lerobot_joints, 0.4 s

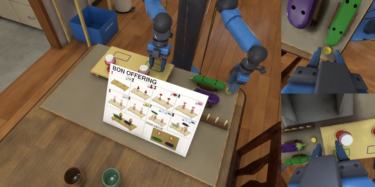R joints -32 9 98 -5 -98 29, 462 2 903, 17 0 -98, 3 -100 0, 46. L joints 38 -9 96 9 -91 -113, 322 358 782, 5 -17 -99, -96 -26 0, 46. Torso joints 755. Base. Camera 1095 247 1595, -53 -29 -80, -44 90 -3
{"right_j1.pos": -32.3, "right_j2.pos": 8.7, "right_j3.pos": 98.1, "right_j4.pos": -5.2, "right_j5.pos": -98.2, "right_j6.pos": 29.5, "right_grip.pos": 49, "left_j1.pos": 37.8, "left_j2.pos": -9.4, "left_j3.pos": 96.4, "left_j4.pos": 9.2, "left_j5.pos": -90.8, "left_j6.pos": -112.7, "left_grip.pos": 49, "t1.pos": 755.2, "forward.pos": 0.0, "left.pos": 0.0, "turn_left.pos": 0.0}

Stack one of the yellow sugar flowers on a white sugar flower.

{"right_j1.pos": -41.5, "right_j2.pos": 15.6, "right_j3.pos": 82.8, "right_j4.pos": -6.5, "right_j5.pos": -90.7, "right_j6.pos": 40.4, "right_grip.pos": 49, "left_j1.pos": 37.8, "left_j2.pos": -9.3, "left_j3.pos": 96.3, "left_j4.pos": 9.2, "left_j5.pos": -90.8, "left_j6.pos": -112.7, "left_grip.pos": 49, "t1.pos": 755.2, "forward.pos": 0.0, "left.pos": 0.0, "turn_left.pos": 0.0}
